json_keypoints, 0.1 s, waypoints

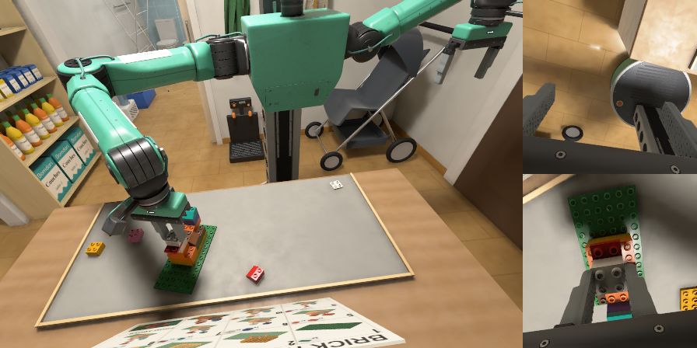R 591 -423 120, 1 1 -100, -34 -94 -1, 30. L 396 370 320, 0 0 -100, 0 -100 0, 110. Base. Camera 954 -251 567, -76 9 -65, 17 98 -7
{"right": {"points": [589.9, -424.0, 239.7, 599.5, -399.6, 119.9, 582.6, -447.0, 119.5]}, "left": {"points": [396.5, 370.4, 439.7, 396.4, 305.1, 319.8, 396.4, 435.1, 319.5]}, "base": [0.0, 0.0, 0.000]}

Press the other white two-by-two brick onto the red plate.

{"right": {"points": [590.1, -423.8, 233.2, 597.3, -405.2, 113.3, 584.4, -441.3, 113.0]}, "left": {"points": [397.8, 369.5, 439.8, 397.7, 304.4, 319.9, 397.7, 434.4, 319.7]}, "base": [0.0, 0.1, 0.001]}
